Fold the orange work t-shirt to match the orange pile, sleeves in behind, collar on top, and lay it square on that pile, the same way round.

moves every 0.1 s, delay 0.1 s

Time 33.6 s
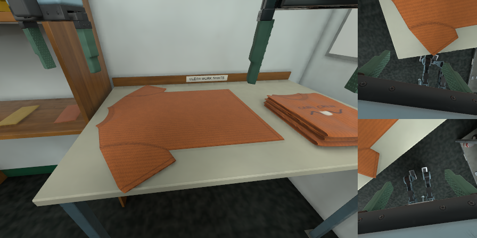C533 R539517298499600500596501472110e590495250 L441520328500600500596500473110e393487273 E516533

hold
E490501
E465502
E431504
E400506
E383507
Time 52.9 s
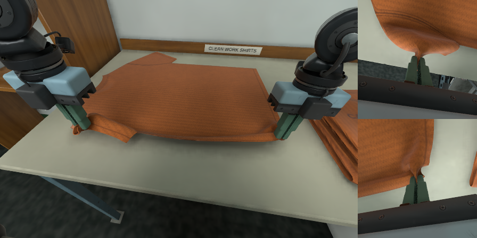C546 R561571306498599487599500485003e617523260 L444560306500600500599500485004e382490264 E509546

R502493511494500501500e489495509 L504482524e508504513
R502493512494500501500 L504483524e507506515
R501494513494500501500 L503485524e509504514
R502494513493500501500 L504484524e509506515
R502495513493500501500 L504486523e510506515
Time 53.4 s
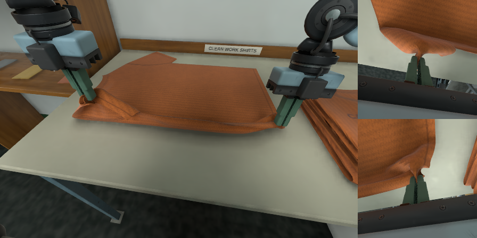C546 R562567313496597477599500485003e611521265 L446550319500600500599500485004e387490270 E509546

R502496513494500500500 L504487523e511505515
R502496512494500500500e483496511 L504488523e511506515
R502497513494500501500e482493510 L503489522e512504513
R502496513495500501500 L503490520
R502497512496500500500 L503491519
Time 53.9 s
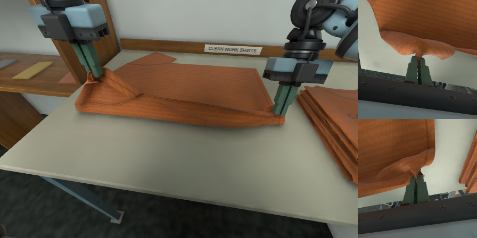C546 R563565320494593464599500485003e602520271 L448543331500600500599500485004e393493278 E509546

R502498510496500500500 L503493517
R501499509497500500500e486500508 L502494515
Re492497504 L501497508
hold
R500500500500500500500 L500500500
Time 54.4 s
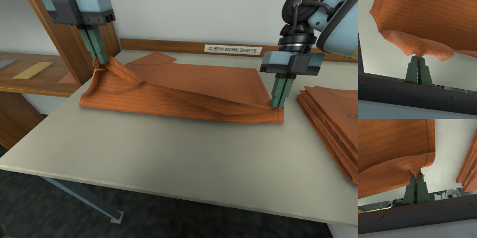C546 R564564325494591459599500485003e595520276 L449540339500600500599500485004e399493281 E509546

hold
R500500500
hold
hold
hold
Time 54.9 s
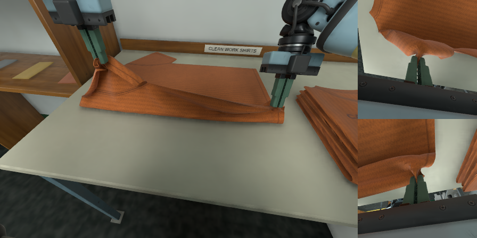C546 R564564325494591459599500485003e595520276 L449540339500600500599500485004e399493282 E509546

hold
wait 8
L500500499
R499500499 L499500498 B501500499
R498500498 L498500497 B502500499
R497500497 L497500496 B504500498
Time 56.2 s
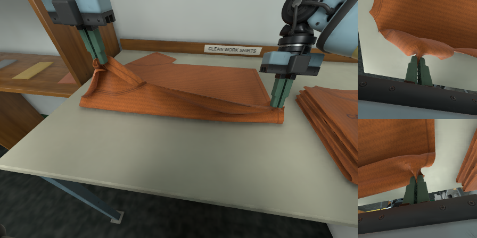C546 R563564324494591459599500485003e595520276 L449540339500600500599500485004e399493281 E509546

R496500496 L496500494 B506499497
R495500496499499500500 L495500493500499500500 B507499497
R495500495 L494500492 B507499496
R493500493500499500500 L492500490500499500500 B508499495
R493500492 L491500488 B510499495
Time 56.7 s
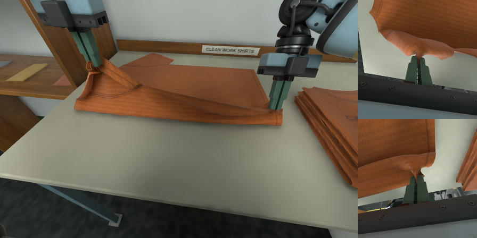C546 R561564322495591458599500486003e595520275 L446540335500600501599500486004e395493278 E509546

R492500492500499501500 L492500488499499500500 B511498495
R491500492 L491500487499499500500 B512498494
R491500491500498500500 L490500485 B513498493
R490500490 L489499484500498500500 B514498493
R489500489500498500500 L489500484 B515498493
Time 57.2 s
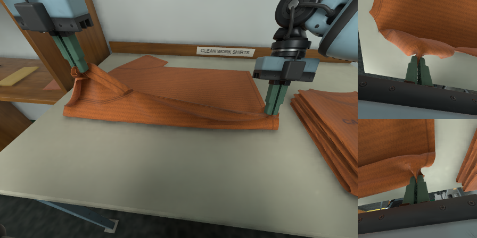C546 R556564317495591458599500489003e597519274 L441540328500600500599500488004e388493273 E509546

R490500488e503495496 L489500483500498500500 B515498493
R490500488499499500500 L488500482 B516498492
R489500488499499500500 L488499481500498500500 B516498492
R488500488500498500500 L488499482 B516498492
R488500487500498500500 L488500481499498500500 B517498491
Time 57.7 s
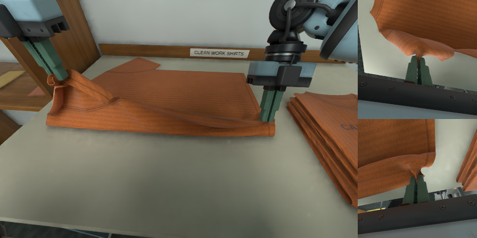C546 R550563311497591458600500491003e598517272 L435539318500600500600500492004e379495265 E509546

R488499487 L488500480 B517498491
R489500488500499501500 L488500480500498500500 B517497492
R489500487500498501500 L488500480 B516497492
R489500487500498500500 L489499480500498500500 B516498492
R489500487500498500500 L489499481e487511490 B516498492
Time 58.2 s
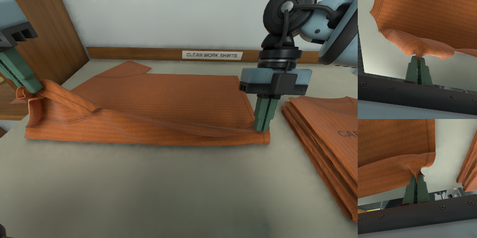C546 R544563303497591458600500495003e599517271 L428539307500600500600500495004e371498258 E509546

R489500488 L489500482499498500500e487512491 B516498492
R491500488499499500500 L490501483 B515498492
R491500488499498500500 L490500482500499501500 B515498492
R490500488 L491499483500499500500 B514498493
R491500490500499500500e498495499 L492500484 B513498494
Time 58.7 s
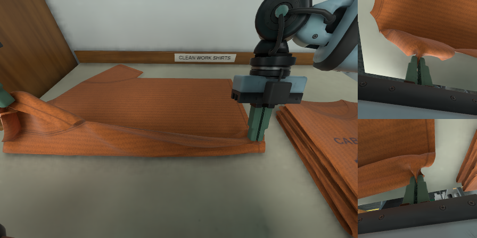C546 R538564297499591458600500498003e598516271 L423540297500600500600500497004e364505252 E509546

R493500490500499500500 L492500485500499500500 B512498494
R493500491500499500500 L492499486500498500500 B511498494
R494499492 L494499488 B510499495
R494499493500499500500 L494500489 B509499495
R495500493 L495501490500499500500 B508499496
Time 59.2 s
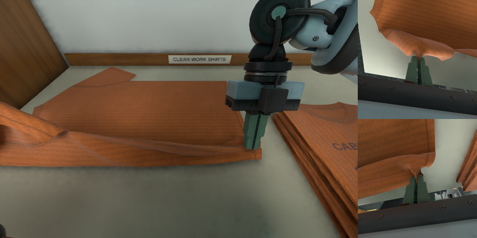C546 R534563292500591458600500499003e598514271 L419539290500600500600500500004e360510248 E509546

R496500494500499500500 L496500492 B507499497
R497500496 L497499493 B506499497
R497500497 L497500495 B504499498
R498500498 L498500497 B503500499
R499500498
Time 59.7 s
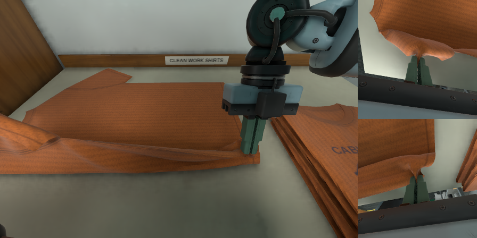C546 R532563290500591458600500501003e597514272 L417539286500600500600500500004e358513246 E509546

hold
hold
hold
R500500500
hold
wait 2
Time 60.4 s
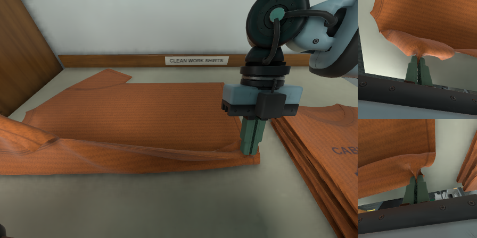C546 R532563289500591458600500501003e598514272 L417539286500600500600500500004e358513246 E509546

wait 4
R500501501498500500500 L500501504497500500500
R500501502497500500500 L500503509494500500500
R500502503496500500500 L500505512492500500500
R500503503495500500500 L500506513492500500500
R500504502494500500500 L500506514491500500500
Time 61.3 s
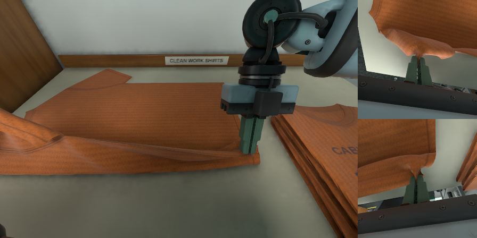C546 R532564290500589453600500500003e597515273 L417541290500600491600500501004e360511248 E509546

R500504503494500500500 L500507515490500500500
R501504504494500500500 L500510517489500500500
R500504504494500500500 L500511518488500500500
R500505504493500500500 L500512519488500500500
R500505505493500499500 L500513519488500500500
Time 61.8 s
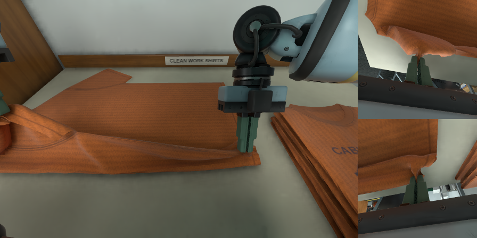C546 R532566292500582443600500501003e594519276 L417546299500595470600500501004e366506257 E509546

R500506505492500499500 L500516519489500500500
R500506505492500500500 L500518520489500500500
R500507505492500500500e490507506 L500520520490500500500
R500507505493500500500e488502506 L500520519490500500500
R500507505493500500500e489502505 L500521518490500500500
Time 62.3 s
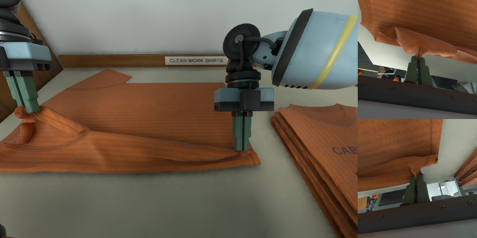C546 R532570295500573432600500501003e589524279 L417555309500587451600500501004e375505270 E509546

R500507505493500500500e488503506 L500521518491500500500
R500508505493500500500e488504505 L500521517492500500500
R500507505494500500500e489506505 L500520516493500500500
R500507504495500500500e490503504 L500520515494500500500
R500506503496500500500e490502504 L500519514494500500500
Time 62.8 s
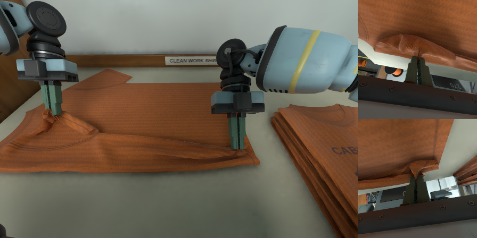C546 R532574298500564423600500500003e583526282 L417566319500578437600500501004e385510283 E509546

R500505504496500500500e490503504 L500518512495500500500
R500505504496500500500e489502504 L500516511496500500500
R500506503496500500500e488498503 L500515509496500500500
R500504502e491496502 L500512508496500500500
R500502501499500500500e494496501 L500508505
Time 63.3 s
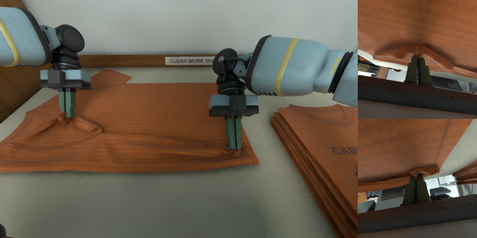C546 R532577299500558419600500501003e577526284 L417575325501572430600500501004e392516291 E509546

Re498498500
hold
hold
hold
E511504
E535512
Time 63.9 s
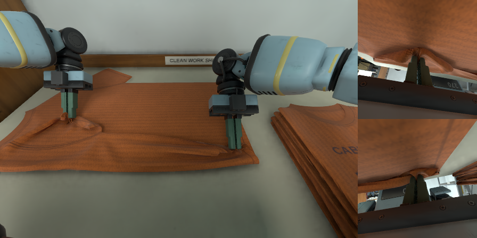C546 R532576299500558418600500500003e576525284 L417576325500571429600500501004e394518293 E509546

E566522
E587529
E588529
E566522
hold
